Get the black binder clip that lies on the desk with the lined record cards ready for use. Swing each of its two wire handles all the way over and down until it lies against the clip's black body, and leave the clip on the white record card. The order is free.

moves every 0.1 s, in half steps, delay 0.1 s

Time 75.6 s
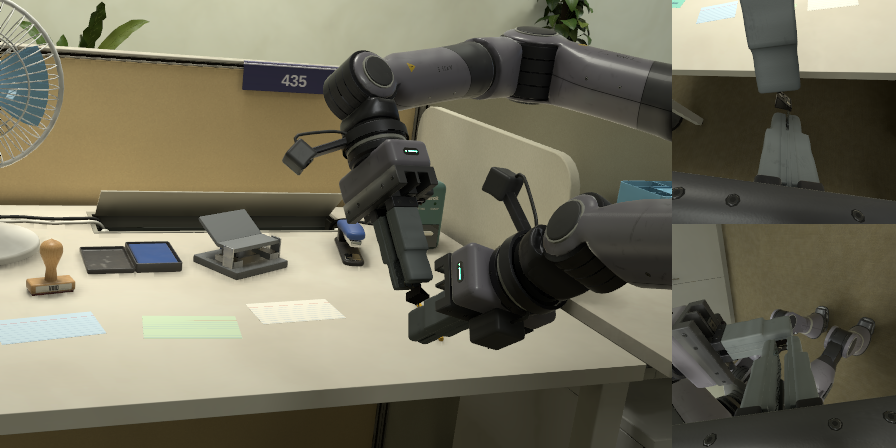C515 R526570447530576443455564562009e564520527 L526578442451563560587537533001e583522348

R514508500 L503498506465550548500
R512510498 L505498507463550548500e504470517
R513510496 L505498507463550548500e502482512
R511512495 L505500507463550548500e501494506
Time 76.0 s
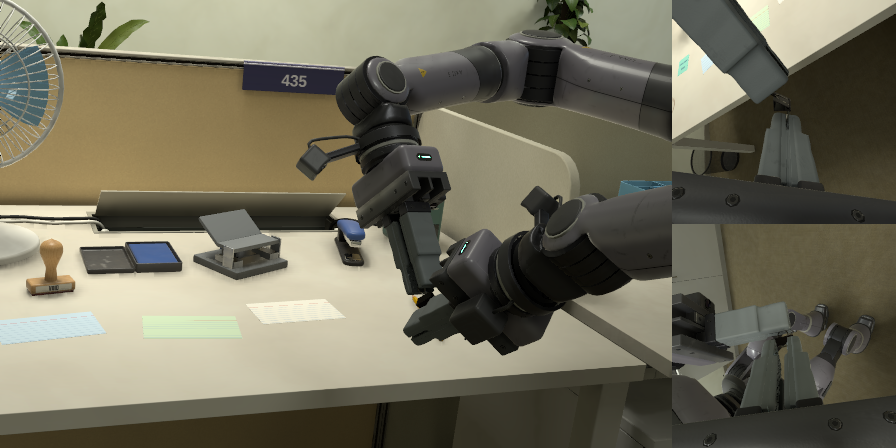C515 R529571448530577443455564562009e566521529 L526577442451563560573568489001e584514351

R509512493 L505500507463550548500e499500506
R505512491 L505500507466548546500e500502502
R503510490 L505498507468544542500e498508500
R503508492 L505500507478534531500
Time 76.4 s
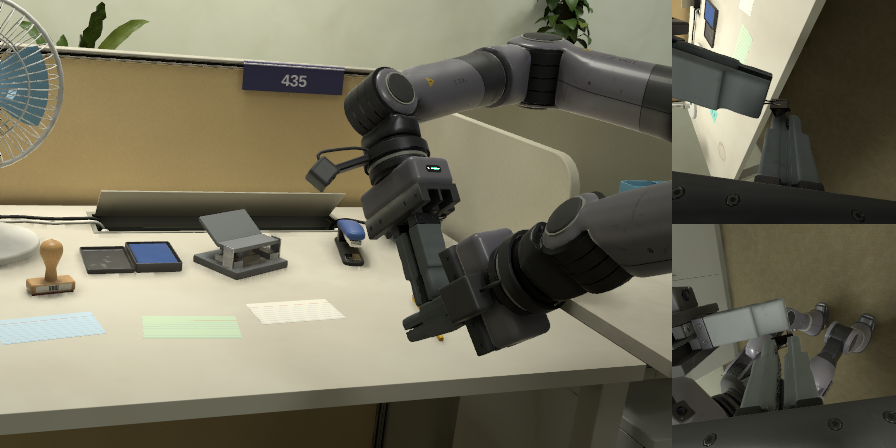C515 R531574447531577443455564562009e566521530 L526577442451563560536578448001e584513351

R499504494 L505500507485522520500
L505500507492512511500
hold
L507500507
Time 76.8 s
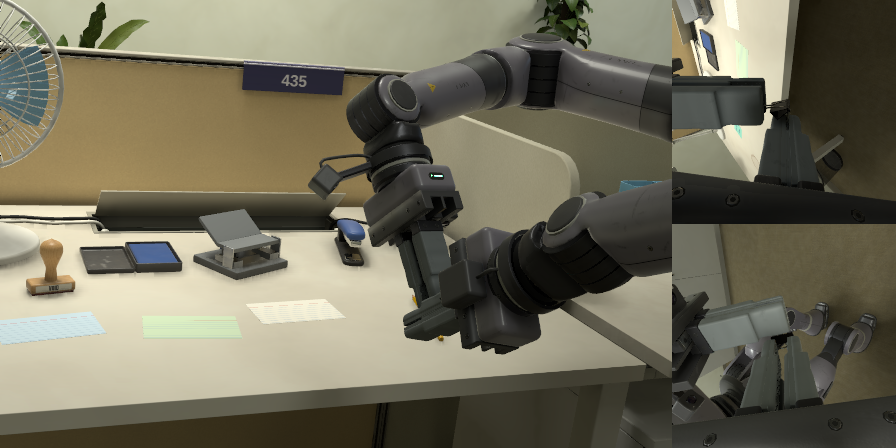C515 R532575447531577444455564562009e566522530 L526577442450563560513574434001e584513352

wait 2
R495500495
R495500493
R493500493
R493500493
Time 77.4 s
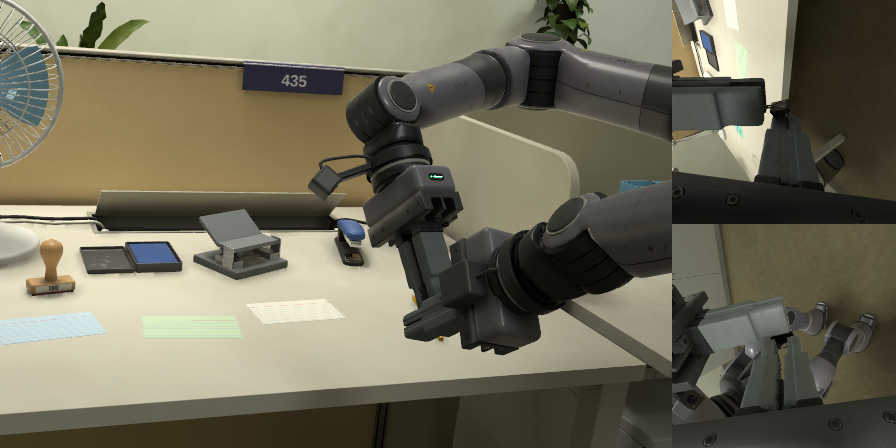C515 R532575447531577444455564562009e566522529 L526577442450563560513573433001e584513352

hold
hold
R496500497 L503498504
R498500498500500500500 L500500500500500500510
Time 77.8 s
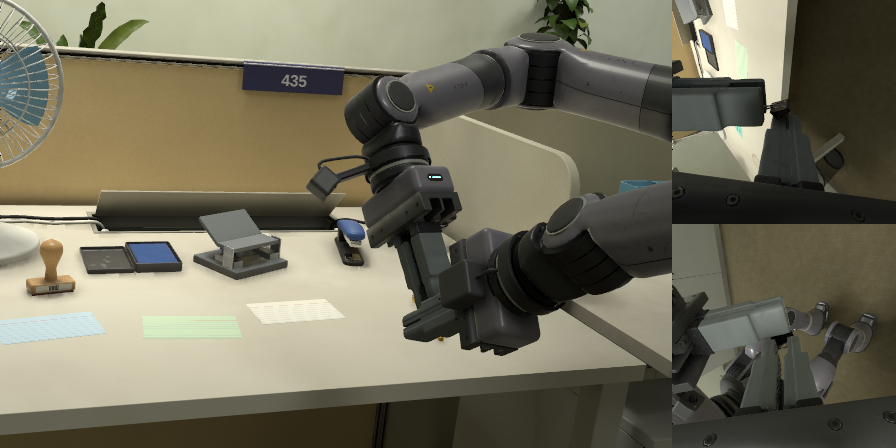C515 R532575446531577444455564562009e566522529 L526577442450563560513573433001e584513352

R500500500 L500500500500500500509
hold
hold
hold
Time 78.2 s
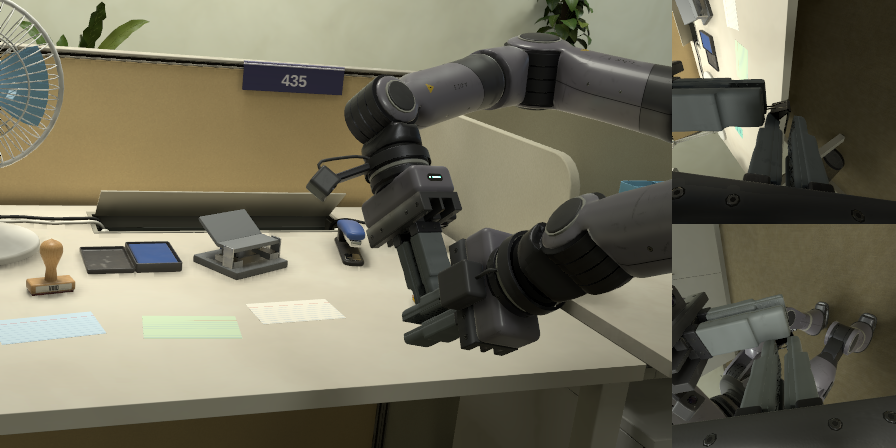C515 R532575446531577444455564562009e566522529 L526577442450563560512573433011e584513352

R497504504 L503496494
R493508509 L508488489
R490512517 L515480482
R484518526502498500500 L519476476
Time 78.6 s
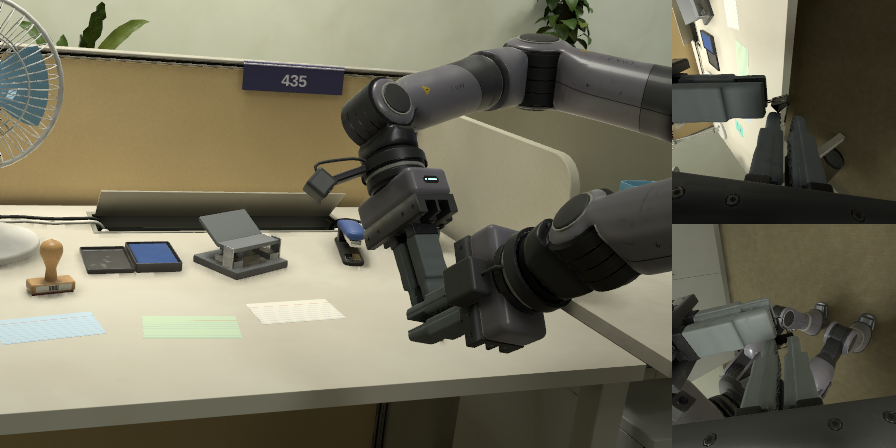C515 R531576448531576444455564562009e566522529 L527576440450563560512573433010e584512350

R470528559511490508500 L522474475
R458534591524478517500 L522474475500500500540
R455530609530472520500 L521474477500500500540
R459524614534468521500e497488496 L517476476500500500540
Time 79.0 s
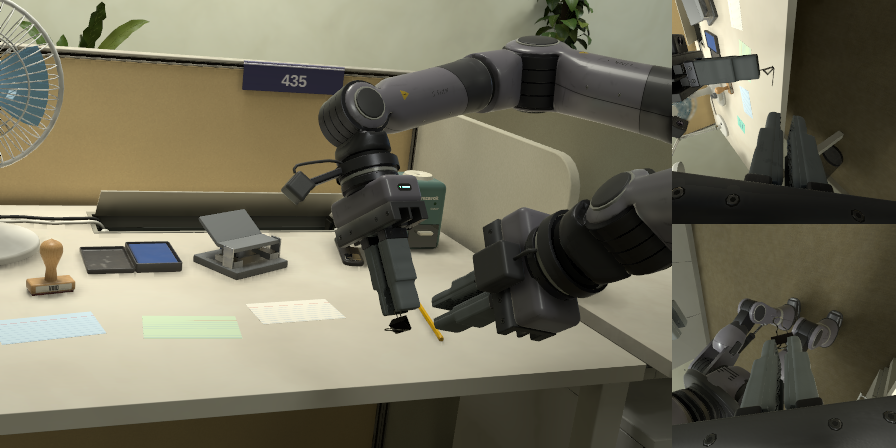C515 R523582463530585456443553563009e566523529 L532570435450563560512574433010e586508342

R460518618534466519500 L513482481500500500540
R460512620534466517500 L510490489500500498540
R462512620534466515500 L504496497500500500540
R464510622537464513500 L502500500500500500540
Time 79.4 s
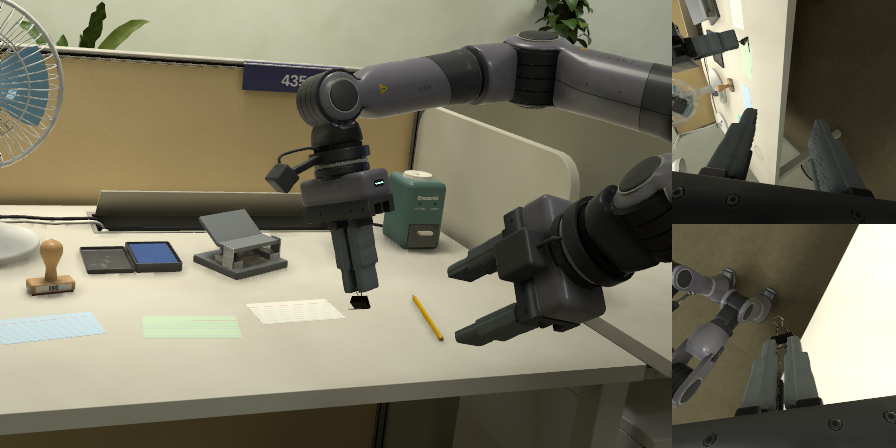C515 R514586488525596485423529556009e565521529 L534566431450563560513574434064e588505338

R466508623537464511500 L500500500500500500520
R466510623537464509500e498494498
R466514623537464507500e495492495
R466516621538464505500e493500495
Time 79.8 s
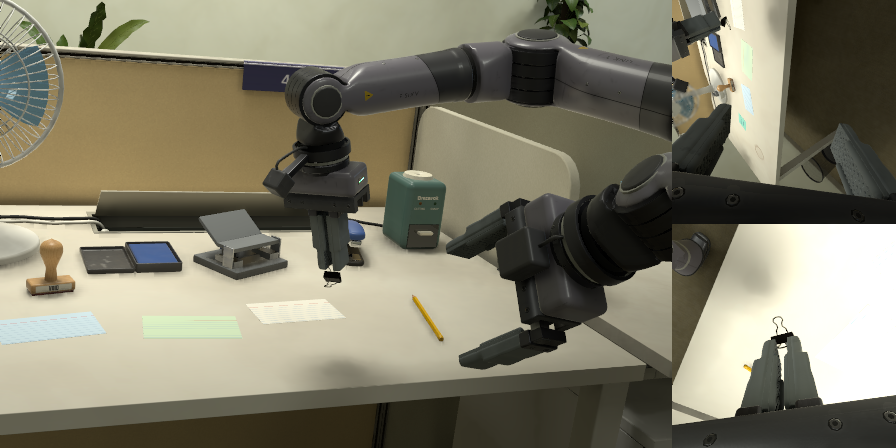C515 R506588515517597518408509538009e565521528 L534566431450563560512574433094e588505337

R468524619538464503500
R469534615538466501500
R475550598536470499500
R480562574531474498500
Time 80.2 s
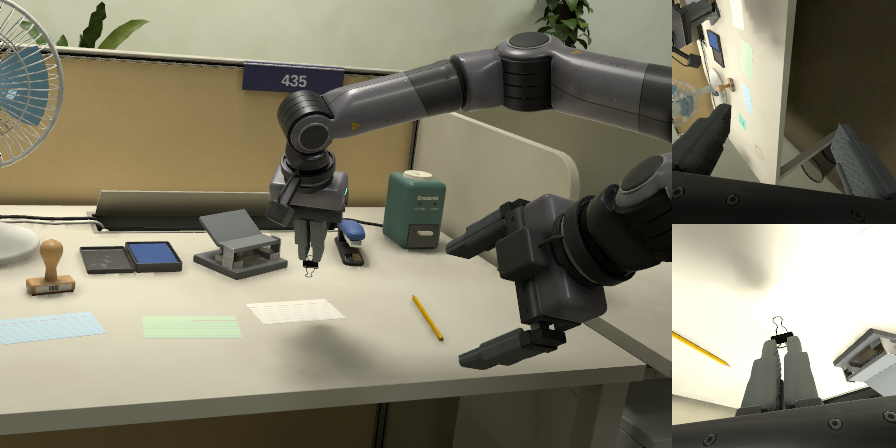C515 R499594540508588547401501515009e563522527 L534566431450563560513574433094e588505337

R488556543518484498500
R494542517508494501500
R497522504
hold
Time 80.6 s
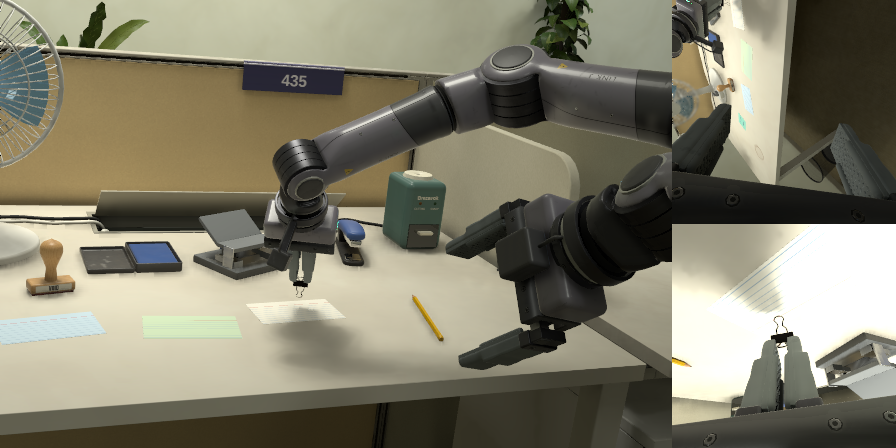C515 R497605548504582558400501505009e560526524 L534566431450563560513574433094e588505337

hold
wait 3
R500500498
hold
hold
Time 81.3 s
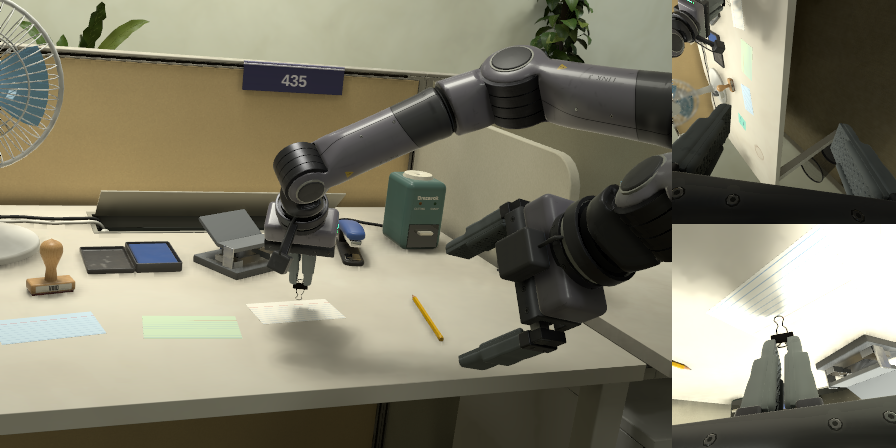C515 R497605548503582557400500505009e559527524 L534566431450563560513574433094e588505337

hold
R498506498
R497512496
R499518496
R498520498
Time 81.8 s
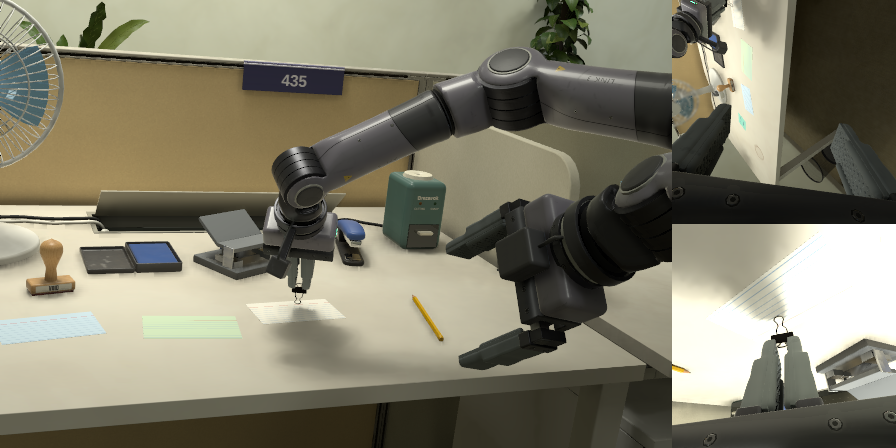C515 R496607547503582557400500505009e559527523 L534566431450563560513574433094e588505337

R500518500
R500516502
R501516504
R499520504
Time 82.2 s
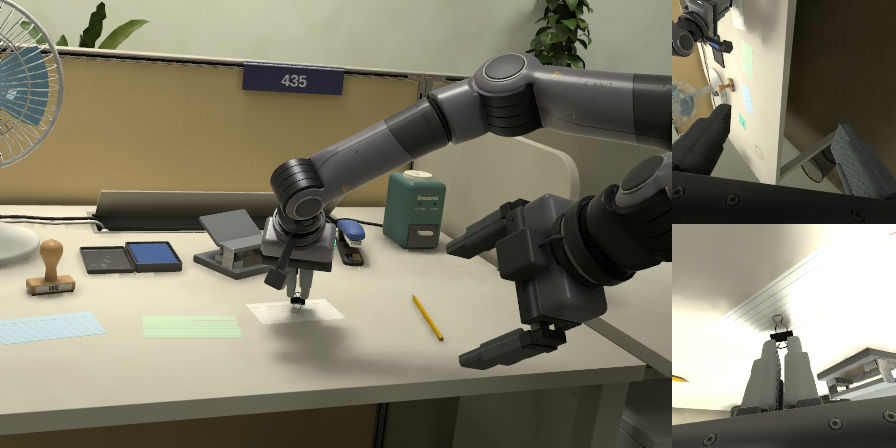C515 R496610548503582557400500505009e558529521 L534566431450563560512574433094e588505337

R500520500
R498526498
R499530494
R499534490
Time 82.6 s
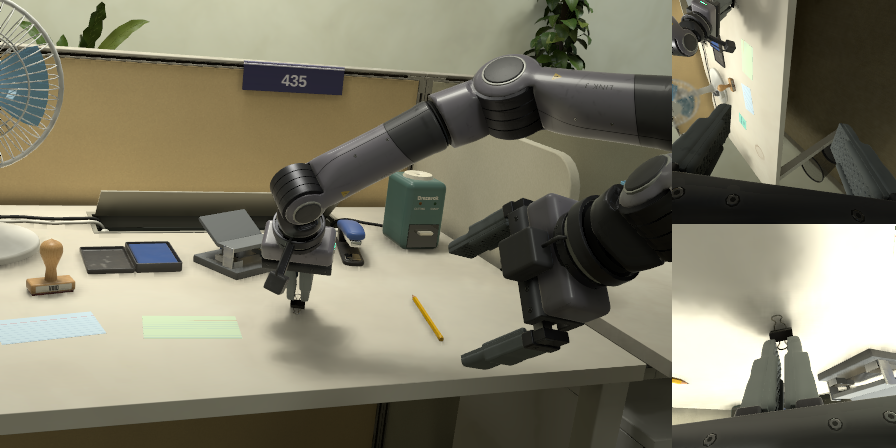C515 R496611548503581559400500506009e557530520 L535566431450562560512574434094e588505337

R499534490
R501530496
R501526496
R501528494
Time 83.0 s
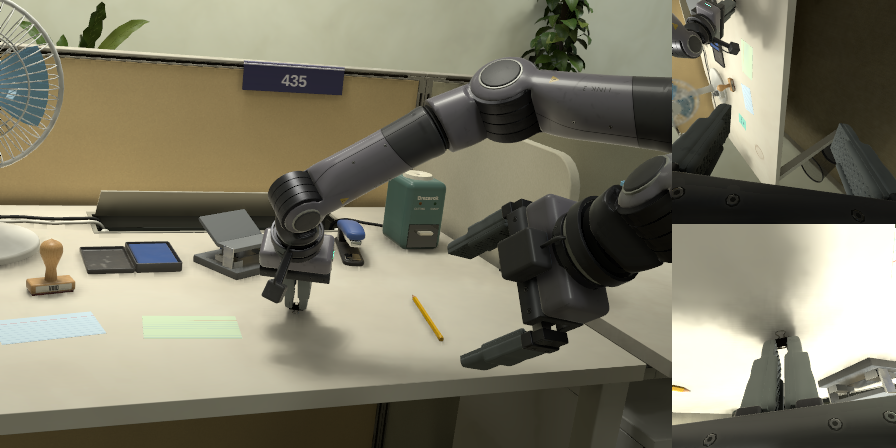C515 R496613545503581559400499506009e556531519 L535566431450562560512574434094e588505337

hold
R501528494494498499500
hold
hold
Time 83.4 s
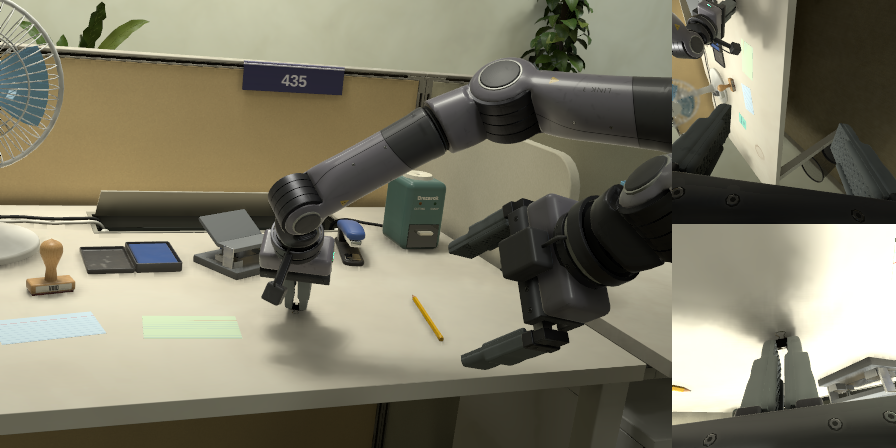C515 R496613545503580559400499506009e556531519 L535566431450562560512574434094e588505337

R501514496496500499500e507510507
R500502498498500500517e511508511
R500500502500500500500e507504507
R500500502
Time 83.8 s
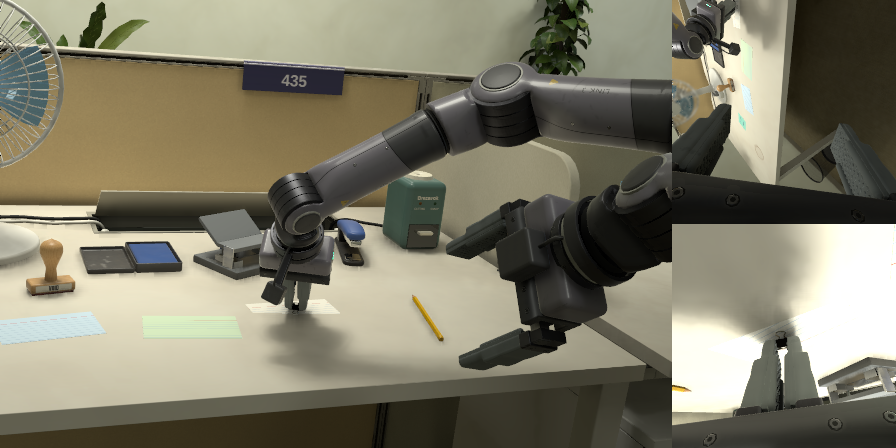C515 R496613545503581559400499506009e557532520 L534566431450563560513574433094e588505337

hold
hold
hold
R500498498
R499490492
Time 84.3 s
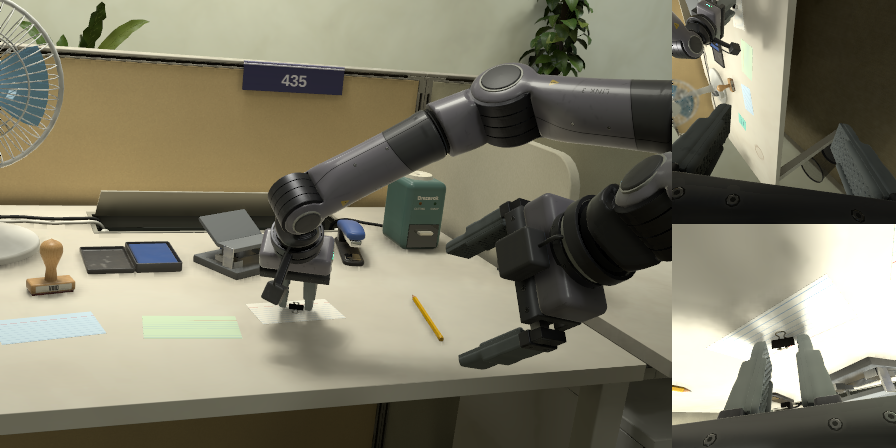C515 R496613545503581559400499506026e557532520 L534566431450563560512574433094e588505337

R498476486500500500540
R499456480500500500540
R499440478500500500538
R500436482
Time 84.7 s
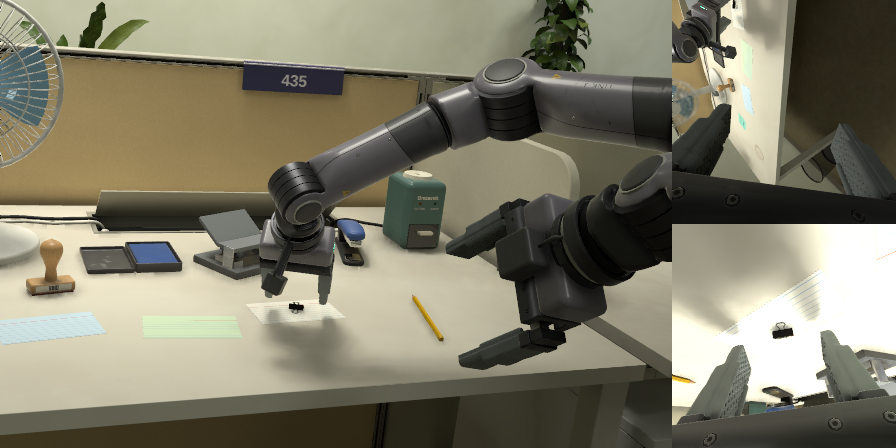C515 R496608542503581559400499506066e558529522 L534566431450563560513574433094e588505337

R500438488
R501454494
R500472498
R500488500
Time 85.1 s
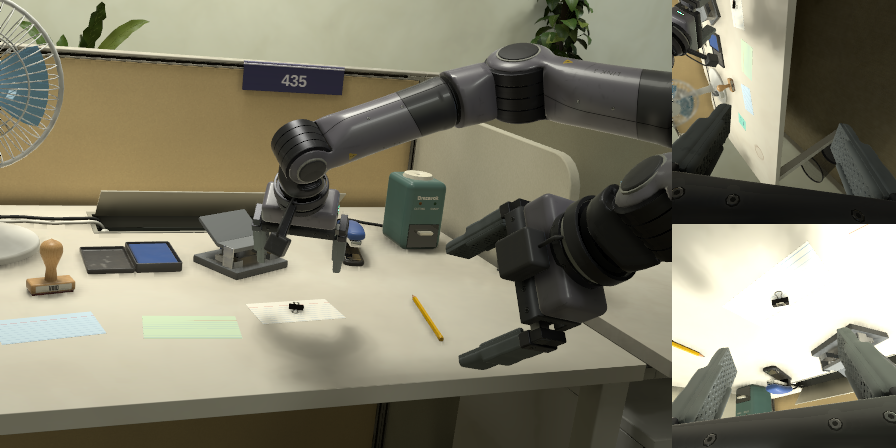C515 R496595539503581559400499506094e561525525 L534566431450563560513574433094e588505337

hold
hold
hold
hold
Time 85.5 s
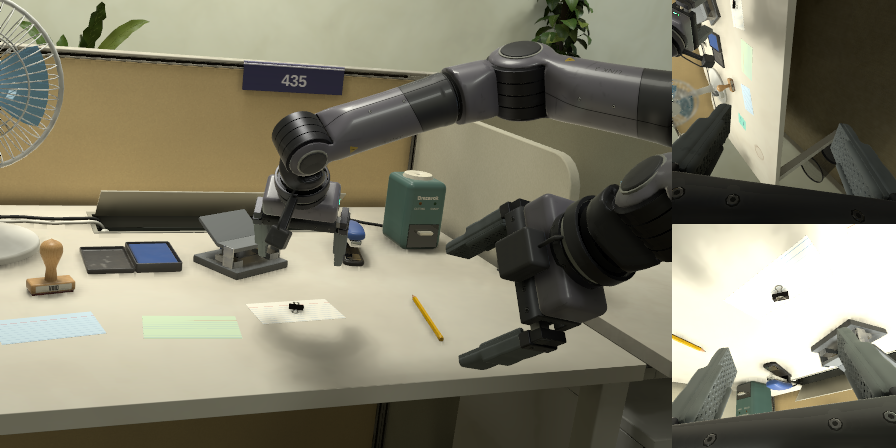C515 R496593539503581559400499506094e561525525 L534566431450563560513574433094e588505337

hold
hold
hold
hold
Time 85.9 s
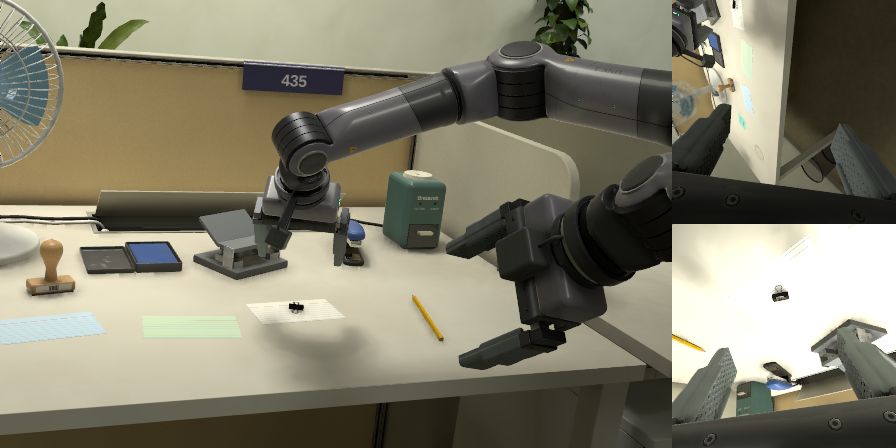C515 R496593539503581559400499506094e561525525 L534566431450563560513574433094e588505337

hold
hold
hold
hold
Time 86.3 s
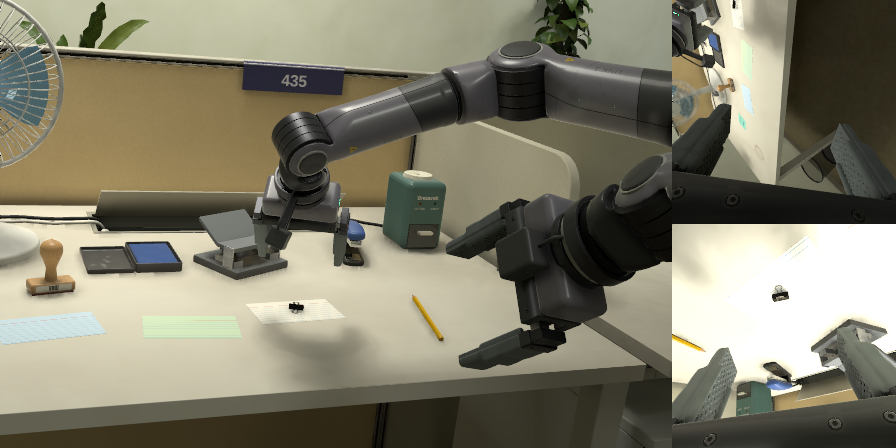C515 R496593539503581559400499506094e561525525 L534566431450563560513574433094e588505337

done
